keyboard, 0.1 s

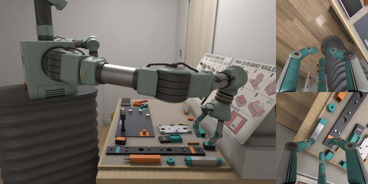R 268 350 668, -27 96 0, -6 -2 100, 45, tips 0 -31 146, 27 16 147, -27 15 146. L -293 253 1306, 0 100 0, 98 0 -19, 32, tips 0 24 147, 21 -12 146, -21 -12 147. Base. Camera 455, 0 25 97, 100 -1 0

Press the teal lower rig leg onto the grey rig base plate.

R> d2 f6 s3
